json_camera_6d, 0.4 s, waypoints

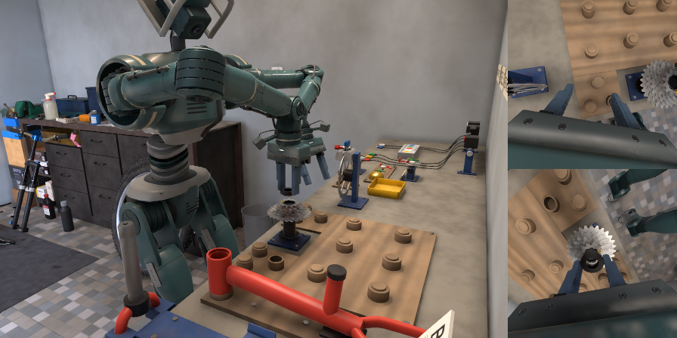R 91 49 956, 3 96 29, -66 -20 73, 39. L 192 28 1105, 31 94 -11, -80 19 -56, 69. Base. Camera 469, -3 -96 -28
{"right": {"position": [0.091, 0.049, 0.956], "rotation": [-0.754, 0.214, -0.621, -0.656, -0.203, 0.727], "gripper": 0.039}, "left": {"position": [0.192, 0.028, 1.105], "rotation": [0.509, -0.263, -0.820, -0.804, 0.194, -0.562], "gripper": 0.069}, "base": [0.000, 0.000, 0.000]}

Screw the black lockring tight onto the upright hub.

{"right": {"position": [0.091, 0.050, 0.958], "rotation": [-0.749, 0.212, -0.628, -0.662, -0.201, 0.722], "gripper": 0.027}, "left": {"position": [0.192, 0.028, 1.104], "rotation": [0.510, -0.263, -0.819, -0.803, 0.196, -0.563], "gripper": 0.069}, "base": [0.000, 0.000, 0.000]}
